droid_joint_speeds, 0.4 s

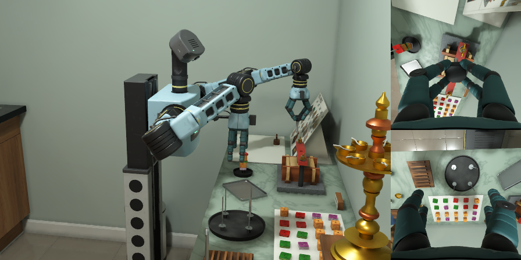R joints 134 84 -99 125 -65 115 137, 320 -328 294, 0 0 -100, 0 100 0, 112, tips 19 -66 131, 19 66 131, -19 66 131, -19 -66 131. L joints 103 45 -83 81 -83 108 53, 525 252 268, 0 0 -100, 96 26 0, 14, tips 19 14 129, 19 -16 130, -19 -18 130, -19 18 130. Torso joints 652. Base. Camera 441 -1689 776, -18 94 -29, 98 19 0

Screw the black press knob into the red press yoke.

[0.00, 0.00, 0.00, 0.00, 0.00, 0.00, 0.00, 0.00, 0.000, 0.000, 0.000, 0.000, 0.000, 0.000, 0.000, 0.000, 0.000, 0.000, 0.000, 0.000, -0.13, -0.41, -0.08, -0.14, -0.06, -0.22, 1.21, 1.00, 0.000, 0.000, 0.000, 0.000, 0.000, 0.000, 0.000, 0.000, 0.000, 0.000, 0.000, 0.000, 0.000, 0.000, 0.000, 0.000]
